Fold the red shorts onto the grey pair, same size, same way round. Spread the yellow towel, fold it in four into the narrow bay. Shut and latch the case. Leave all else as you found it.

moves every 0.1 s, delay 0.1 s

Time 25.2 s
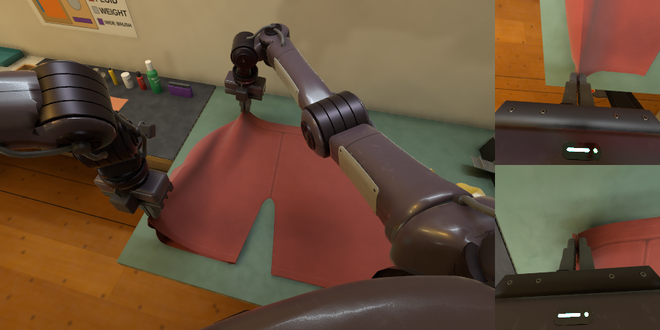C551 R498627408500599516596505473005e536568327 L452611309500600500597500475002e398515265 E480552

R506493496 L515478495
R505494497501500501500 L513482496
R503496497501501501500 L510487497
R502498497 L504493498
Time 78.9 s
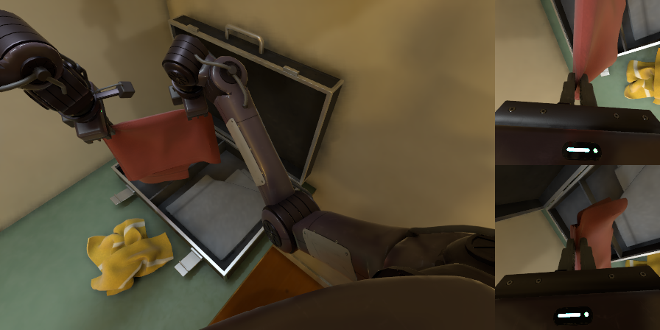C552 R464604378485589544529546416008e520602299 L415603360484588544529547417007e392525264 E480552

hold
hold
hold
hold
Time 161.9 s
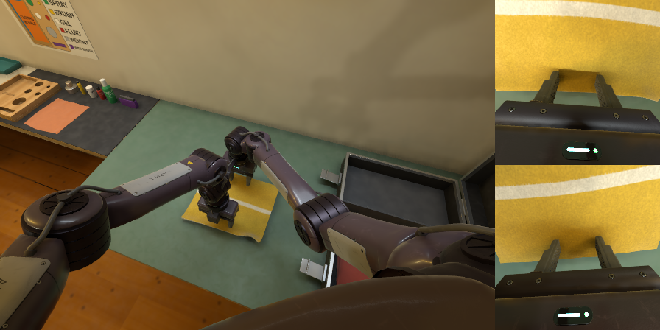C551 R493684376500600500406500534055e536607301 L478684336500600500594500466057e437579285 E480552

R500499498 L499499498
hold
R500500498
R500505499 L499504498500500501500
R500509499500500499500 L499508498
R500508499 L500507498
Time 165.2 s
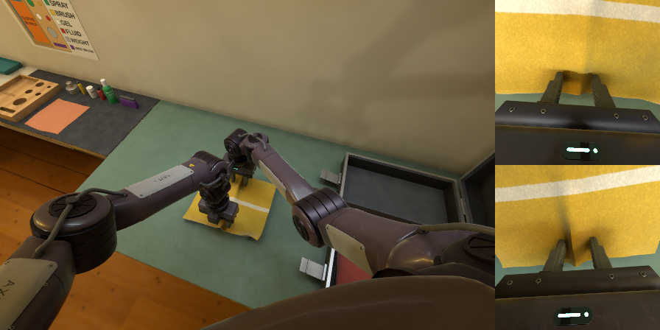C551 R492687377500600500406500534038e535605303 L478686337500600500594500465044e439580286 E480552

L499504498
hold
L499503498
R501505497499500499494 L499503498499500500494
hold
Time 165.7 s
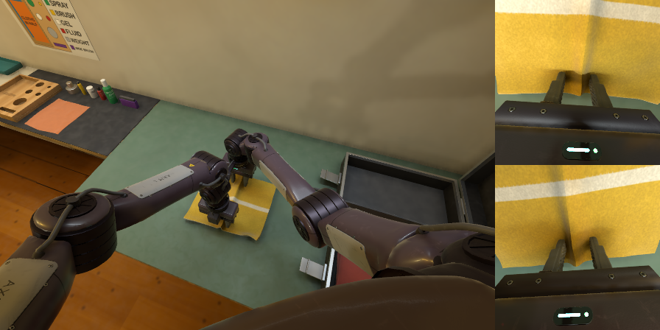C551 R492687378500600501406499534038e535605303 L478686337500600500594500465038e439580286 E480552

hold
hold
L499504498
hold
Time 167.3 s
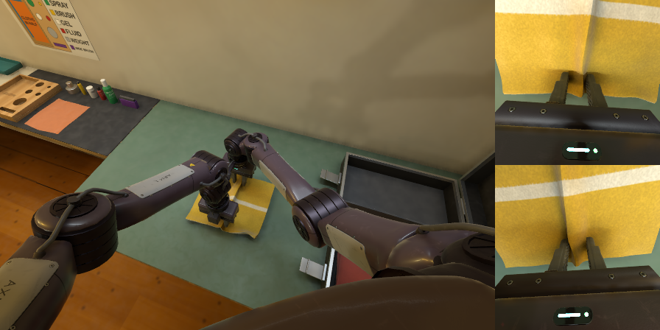C551 R492686378500600501406499534027e535605303 L478686337500600500594500465028e440580286 E480552

L499503498
hold
R500499499500500500500 L500499499
hold
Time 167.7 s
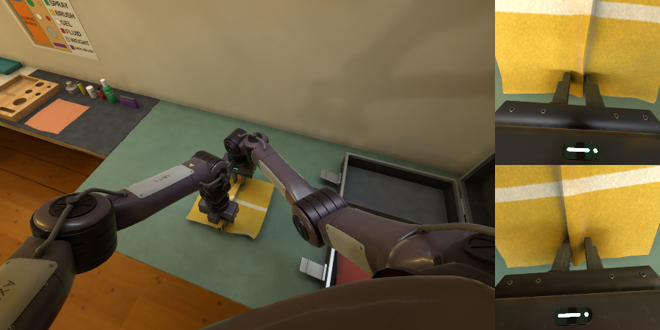C551 R492686377500600501406500534021e535605303 L478686337500600500594500465022e439580286 E480552

L499501499
hold
R501501498500500500503
R501501498500500500490 L499501498500500500490
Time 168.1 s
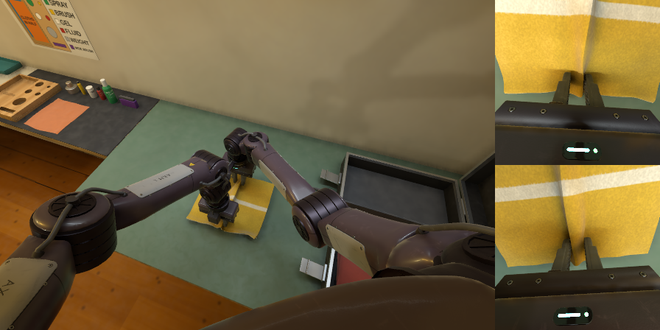C551 R492686377500600500406500534021e535605303 L478686337500600500594500465021e439580285 E480552

R500501498500500500490 L499501498500500500490
R500501498500500500490 L499501498500500500490
R500500498500500500490
R501501498500500500490 L499501498500500500493
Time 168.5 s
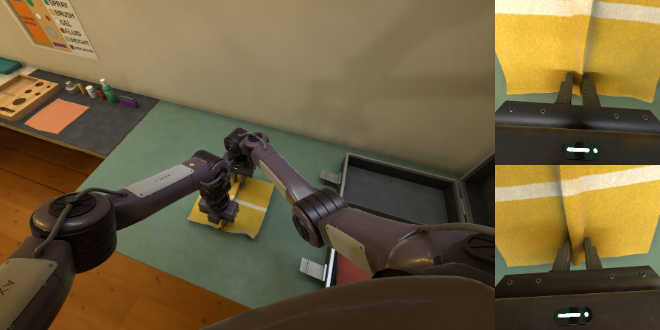C551 R492686377500600501406500534020e535605303 L478686337500600500594500465014e439580285 E480552

R501501497500500499493 L499501498500500500493
R501501497500500499493 L498501498500500500493
R500501498500500500493
R500501498500500500493 L498500498500500500495
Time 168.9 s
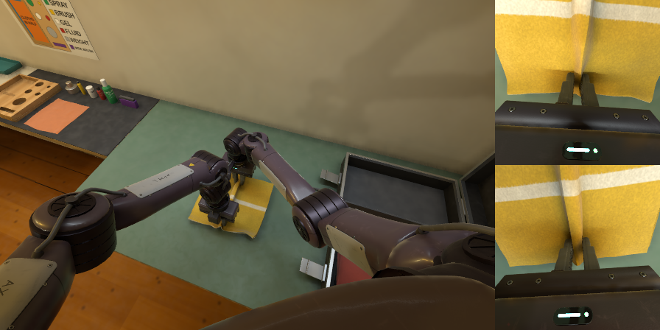C551 R492686377500600501406500534013e535605303 L478686337500600501594500465010e439580285 E480552

R501501497500500500495 L498501497500500500495
R501501497500500500495 L498501497500500500495
R501502498500500500495
hold
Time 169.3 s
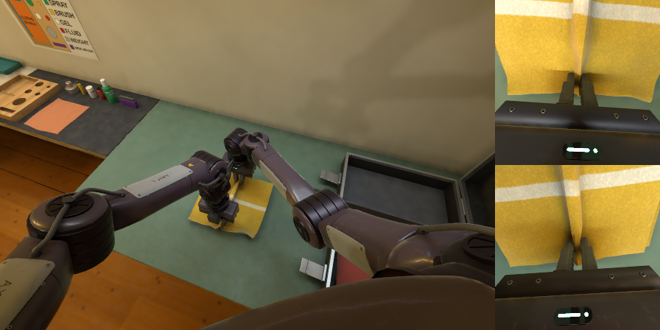C551 R492686377500600501406499534009e535606302 L478686337500600501594500465009e438580285 E480552

R501501497499500499495
hold
R500502498500500500495
hold
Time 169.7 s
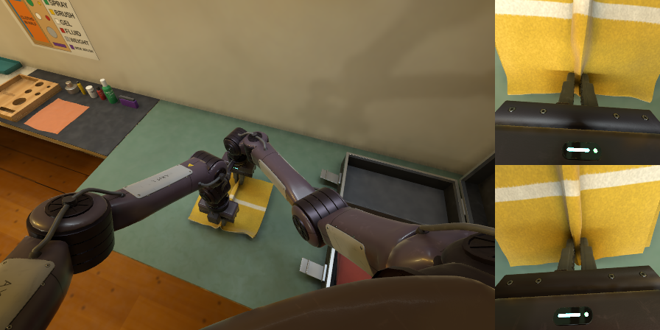C551 R492686377500600500406500534009e535605303 L478686337501600501594500465009e438580285 E480552

R501501497
hold
hold
hold
R501495497 L498494497499500501500
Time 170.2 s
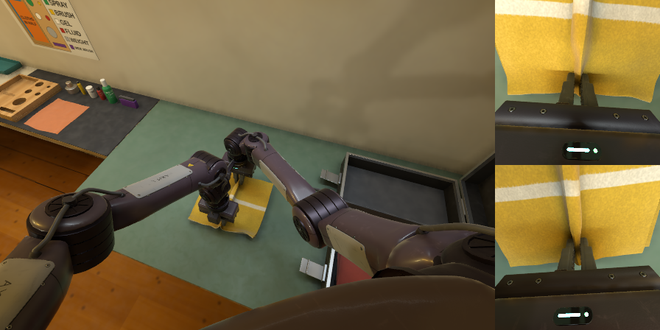C551 R492686377500600501406499534009e535606302 L478686337501600501594500465009e438580285 E480552

R502487497 L498486497
R502478498500501499500 L499477497
R501471498 L499471497
R499468498500501500500 L498469497499500501500
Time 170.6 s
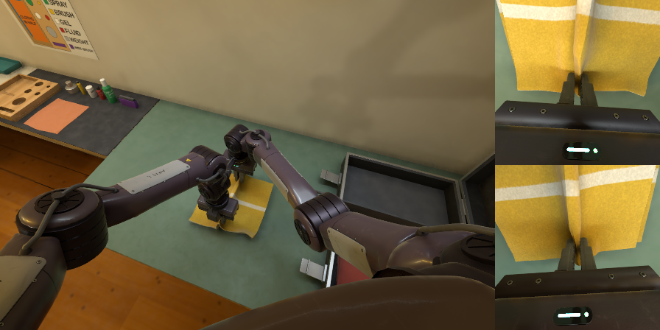C552 R493682377500600500406500534008e536607300 L478682337500600501594500465008e435578286 E480552

R499469497500501501500 L497470497
R498469498501503503500 L494471498500503503500
R496469499502505504500 L491471500501505505500
R494469500502506504500 L488470501502505505500e494477505
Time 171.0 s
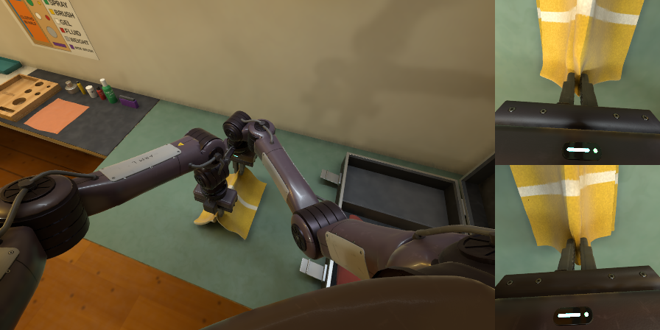C551 R492668376498600501407498537008e534609297 L477667337498600501593503463008e430571287 E480552

R492470499502506505500 L485471501502505505500e494469506
R491471499503505505500 L482472502502506505500e496467506
R490473499503505505500 L480473503502506505500e496467504
R489474499502506505500 L480475503502505505500e496470502
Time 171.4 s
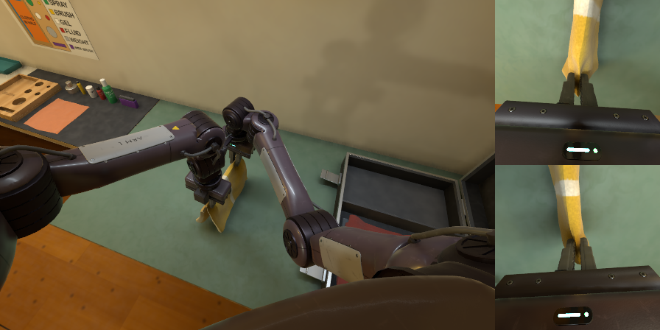C551 R489655376491599505411490544008e530610294 L471655338490599505589511456008e427559289 E480552

R489477499502506504500 L480477502502505505500e494477500
R487479499503506504500 L479479502502506505500e494478498
R487480498503506504500 L478481502502507505500e493477497
R485481497503506504500 L477482502503507504500e491480496
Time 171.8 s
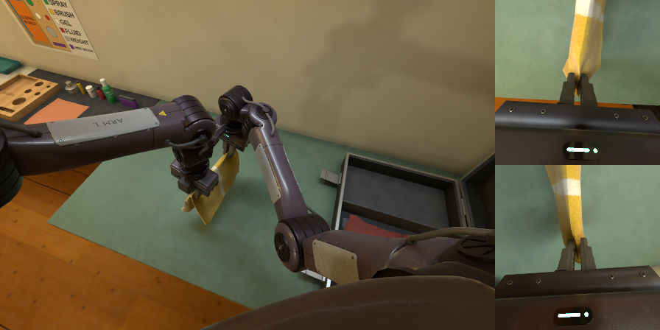C551 R484646377486599509415483550008e525610292 L463645340485598509585518451008e423546289 E480552

R484482498504507504500 L476482502503506504500
R482484497504506504500 L475483501503506504500
R480484496503506504500 L473484501503506505500
R479485496503506504500 L471485501503506505500
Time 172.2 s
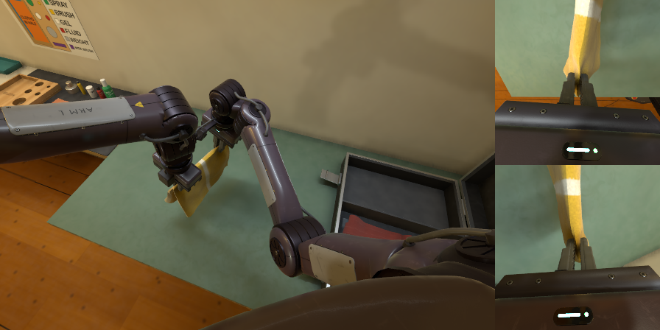C551 R478638376481597515421476557008e523610290 L453638342480597515579525443008e416538286 E480552

R478486496504506504500 L471486501503506504500
R477487495503507505500 L470487500503506504500
R477489495503506504500 L470488501503506505500
R481491496503505503500 L475491500502505504500
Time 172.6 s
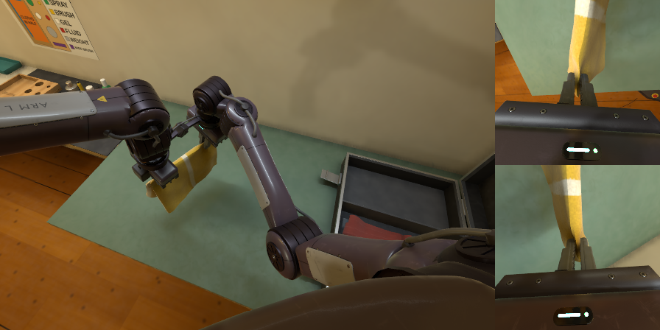C551 R467631374476595522430468563008e522609289 L438631343476594522571533437008e408533280 E480552

R487495497502504503500 L482494500502504503500e492494493
R494497498 L491497500
hold
hold
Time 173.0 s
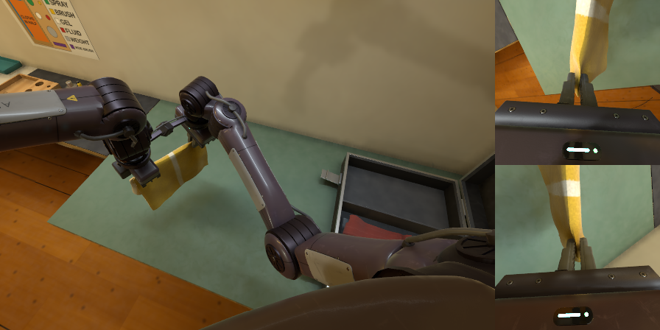C551 R460629373474593526435463566008e522609290 L430628344473593526566537434008e404531277 E480552

hold
hold
hold
hold
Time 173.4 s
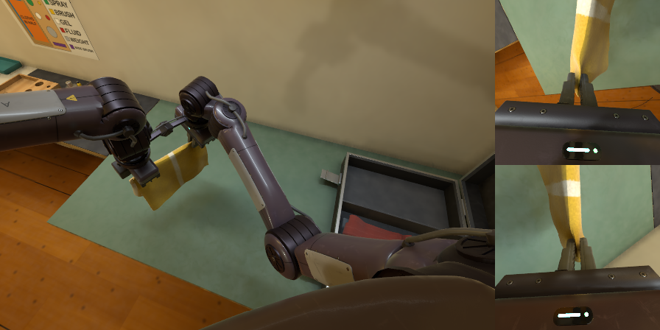C551 R460629373474593526435463566008e522609290 L430628344473593526566537434008e404531277 E480552

B500500498
B501500491
R501499500 B503499482
B505499473
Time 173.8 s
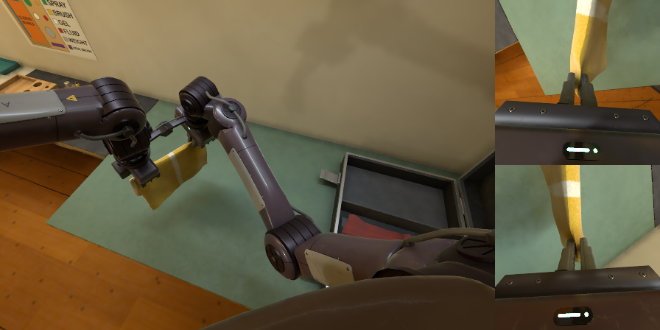C551 R460629373474593526434463566008e522609290 L430628344473593526566537434008e404531277 E480552

B506498465
B506498458
B507498451
B509498444
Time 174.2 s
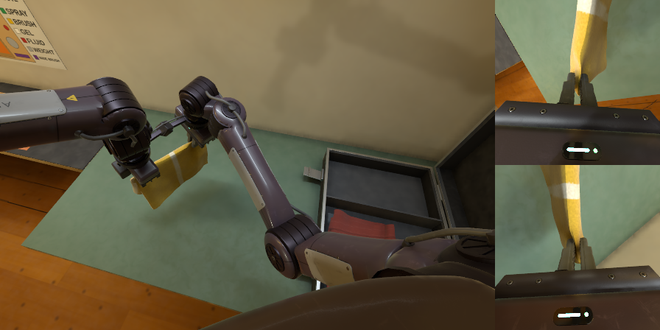C551 R460629374474593526434463566008e522609290 L430628344473593526566537434008e404531277 E480552

B510497438
B510497433
B511496428
B512496425
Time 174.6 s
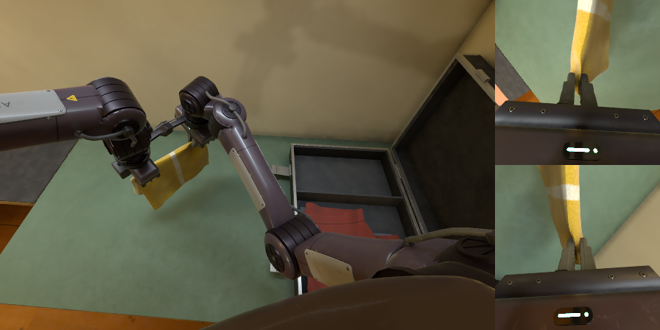C551 R460629374474593526434463566008e522609290 L430628344473593526566537435008e404531277 E480552

B512496423
B512496421
B512496420
B512496421
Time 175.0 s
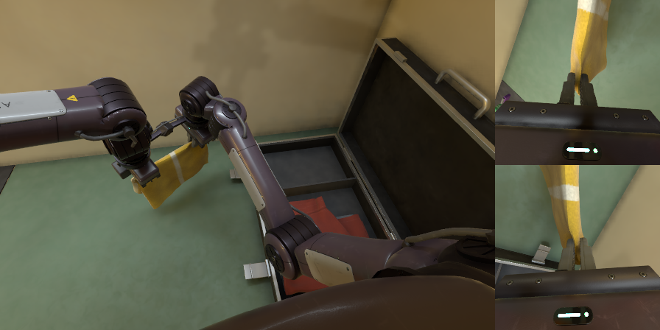C552 R460629373474593526434463566008e524609290 L430628343473593526566537435008e406531281 E480552

B512496422
B512497425
B511497428
B510497432
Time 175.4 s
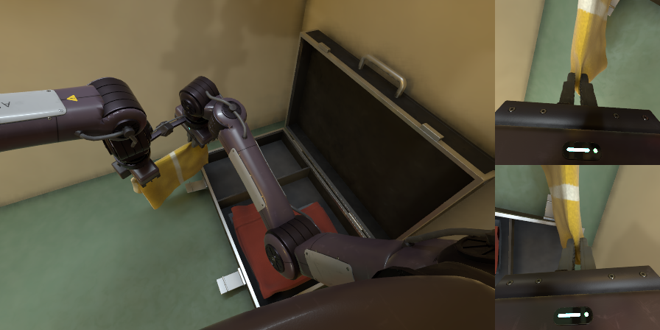C551 R460629373474593526434463566008e524609290 L430628343473593526566538435008e405531280 E480552

B509497437
B509497443
L500499498 B508497450
B507498457
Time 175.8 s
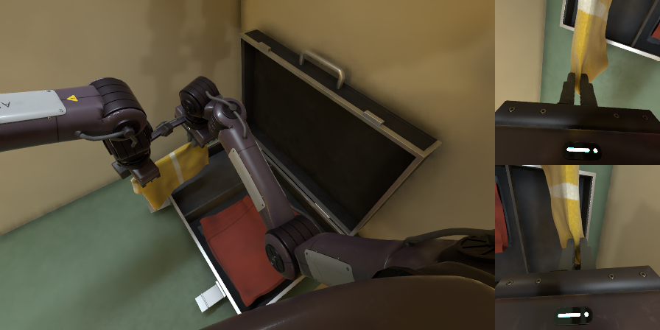C551 R460629373474593526434463566008e522609290 L430628343473593526566538435008e404531277 E480552

B506499464
B504499472
B503499481
B501500490
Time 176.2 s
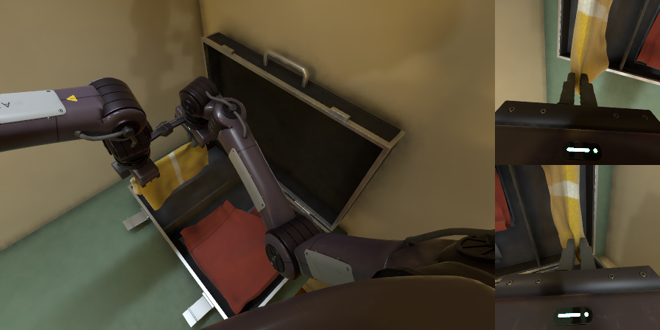C552 R460629373474593526434463566008e522609289 L430628343473593526566537435008e404531276 E480552

hold
R500499498
hold
hold
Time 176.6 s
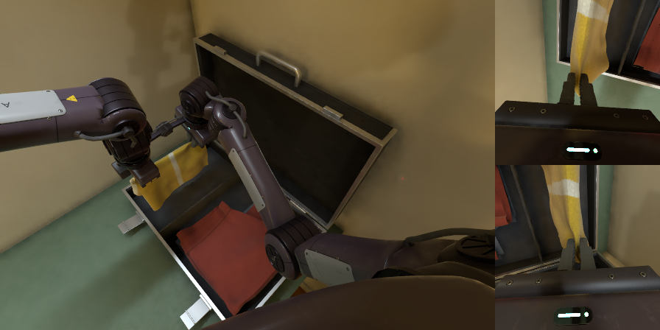C551 R460629373474593526434463566008e522609290 L430628343473593526566538435008e404531277 E480552

hold
hold
hold
hold
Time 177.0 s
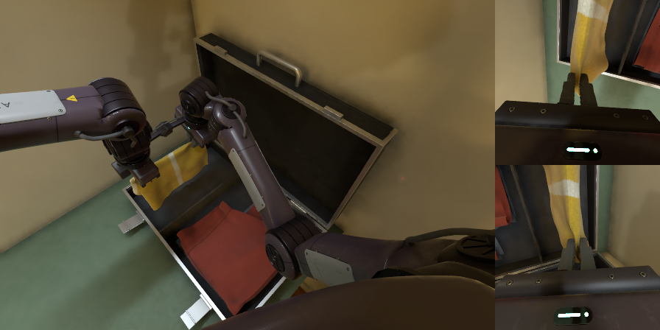C551 R460629373474593526434463566008e522609290 L430628344473593526566537435008e404531277 E480552

hold
R501499499500500500500 L501499499500500500500
hold
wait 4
R498500503502501502500 L497500502501501502500
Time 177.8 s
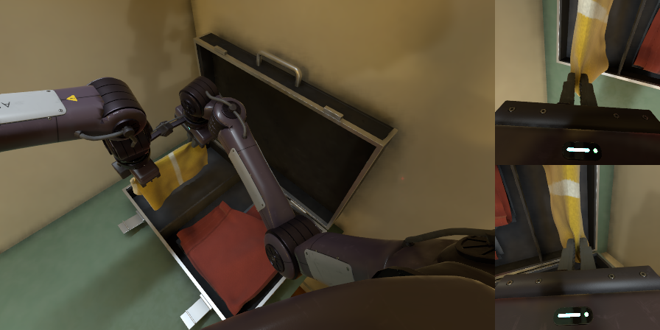C551 R460629373474593526434463566008e522609290 L430628344473593526566537435008e404531277 E480552

R495501507503501503500 L493501507503501503500
R492502512505501505500 L490503512505501505500
R489503516507501507500 L488505516506501506500
R488504516507501507500 L487506517507501507500
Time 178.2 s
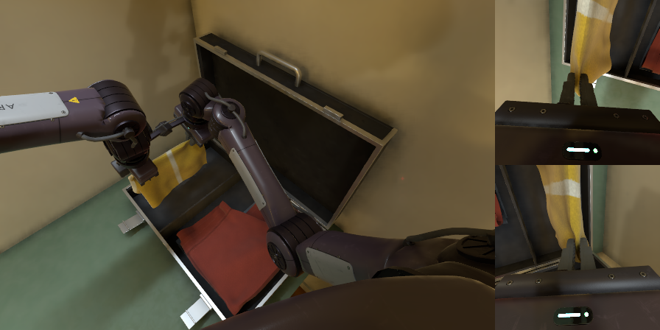C551 R457630377470591530436458564008e523609291 L427629347470590530564543436008e404532278 E480552

R489505516507501507500 L487506515508501507500
R489506514507500507500 L487507514507500507500
R489508513507500507500 L487508514507500507500
R488509514507501507500 L488509514506500506500
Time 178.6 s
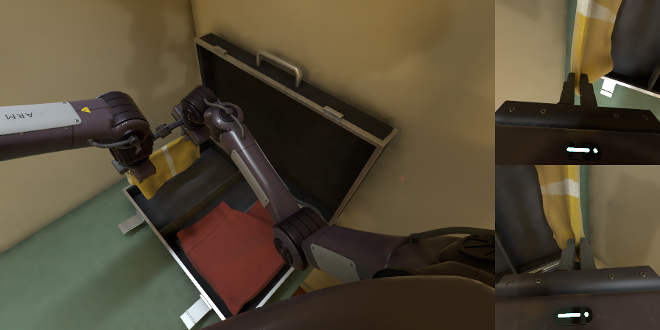C551 R452633384462584539441446560008e526608294 L422633354462584539559555440008e406535280 E480552

R488511515506501506500 L488511514505500505500
R489512514506500505500 L488512513505500505500e503520505
R490514512506500505500 L488514512506500505500
R492515509505500505500 L490515509506500505500e502522503
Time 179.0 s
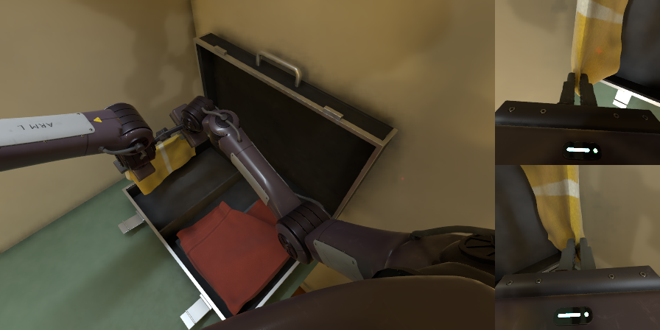C551 R446638391456577546446436555008e528607296 L416638361456577545554563445008e408541282 E480552

R495515506505500505500 L494516506505500505500e503524503
R498517502504500503500 L497517502504500504500
R501519500 L500518499
R502520498501500501500 L502520497e504520501
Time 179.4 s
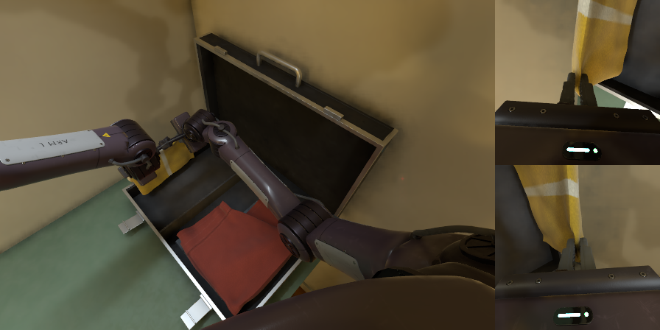C551 R443646394451572550450430551008e529607297 L413646364451571550550570449008e409549283 E480552

R503521497 L502521497e501524499
R504520496 L502520496
R504517495 L503518494
R508514492 L508514491
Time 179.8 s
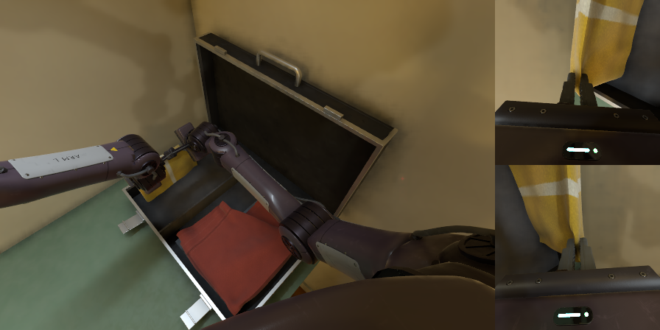C551 R444655393451571550450430551008e529608296 L414655364451571551549570449008e409557282 E480552

R512512488 L511512488
R512508488 L511508488
R509504491 L509505490
R504502495
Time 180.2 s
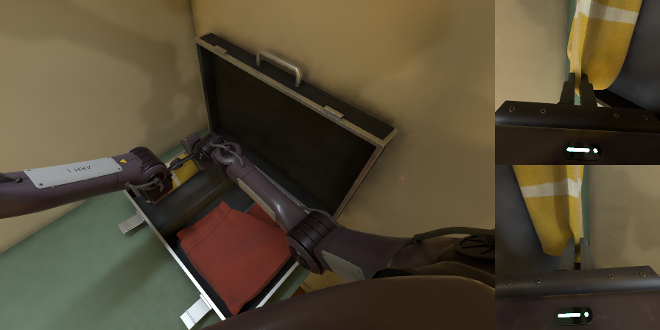C551 R448661389451571550450430551008e533612292 L417661360451571551549571449008e410561282 E480552

L501500498
hold
R501498499
hold
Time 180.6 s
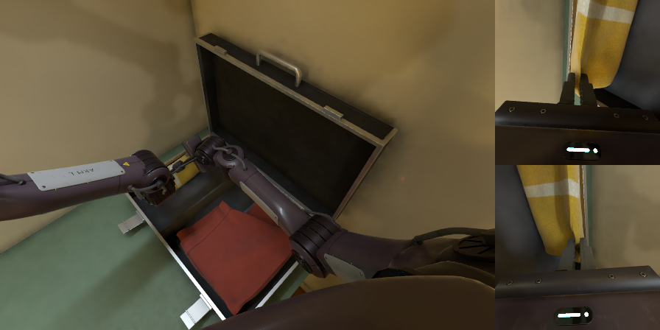C551 R449662388451571550450430551008e534613291 L419662359451571551549570449008e411562282 E480552

hold
hold
R501499500
R502499501 L501499499
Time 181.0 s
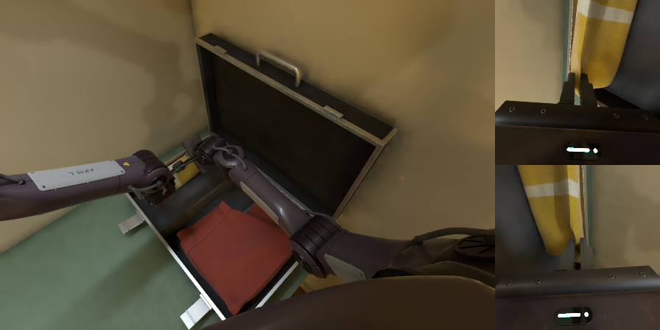C551 R449662388451571550450430551008e534613291 L419662359451571551549571449008e411561283 E480552

R502499500 L501499499
hold
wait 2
R503500497500500500500 L502501497499500500500
R505502495499500499500e498500498 L504503495499499499500
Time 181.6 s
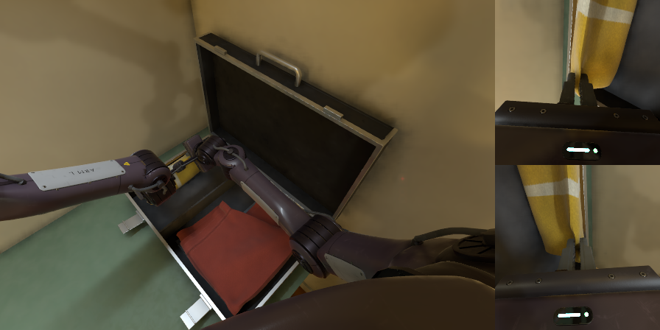C551 R449662388451571550450430551008e534613291 L419662359451571551549571449008e411562283 E480552

R508504493498500498500 L507504492498499498500
R510506491498501497500 L509506490497500498500
R510507490498500497500 L509507489497500498500
R510507490497500497500 L509508489497500497500
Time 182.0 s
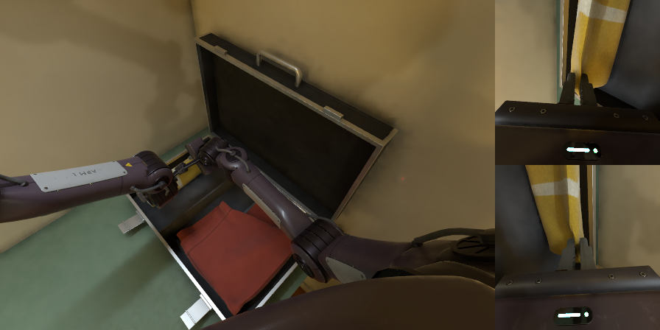C551 R452664386453574548449432553008e535614289 L421663357453574549552568448008e411563282 E480552

R510507491497500497500 L509508490497500497500e504504501
R510508491497500497500 L508508490497500497500e505502502
R510508491496501496500 L508508490496499496500e504504501
R510509490495501495500 L508508490495499496500
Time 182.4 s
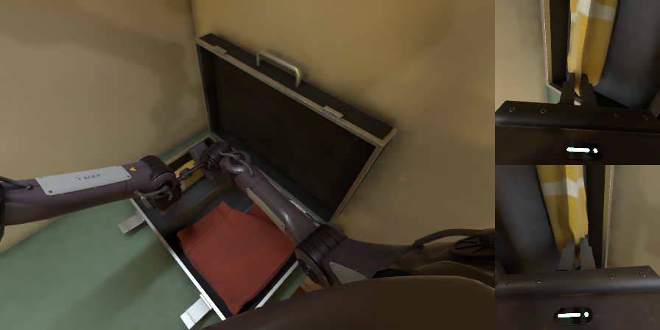C551 R456667382456578545446437555008e537615287 L425667353456578545554563444008e411564283 E480552

R509509490495500494500 L508509489494500495500
R509509490495500494500 L508509489494500495500
R509509490495500495500 L508509490495500495500
R510510490494500495500 L508510490495500495500
